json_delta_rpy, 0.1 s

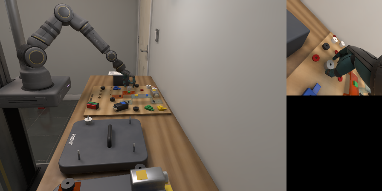R 547 114 38, 0 0 -100, 99 -10 0, 23, tips 12 14 105, 13 64 106, 5 36 62. Base. Camera 478 -911 424, 14 90 -40, 99 -14 5

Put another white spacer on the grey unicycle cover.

{"arm": {"position": {"x": 0.1, "y": 0.0, "z": -1.5}, "grip": 0.21, "index": {"index_x": 0.0, "index_y": -1.6, "index_z": 0.0}}}
